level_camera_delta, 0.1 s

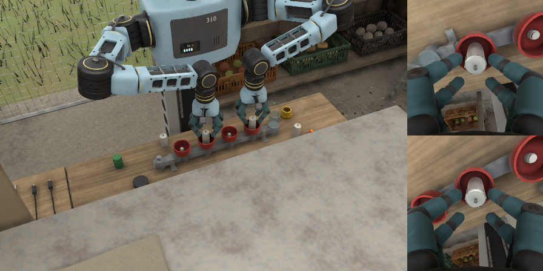R -19 888 922, 0 100 0, -100 0 9, 31, tips 18 -24 131, 19 24 131, -19 23 131, -19 -23 131. L 135 893 984, 0 100 0, -100 0 -9, 31, tips 18 24 131, 19 -24 131, -19 -23 131, -19 23 131. Base. Camera 1783, -2 70 71, 100 3 0

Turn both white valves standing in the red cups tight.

R489500497500427500501t500500500i500500500m500500500r500500500 L489500495500427500501t500500500i500500500m500500500r500500500 B500500500
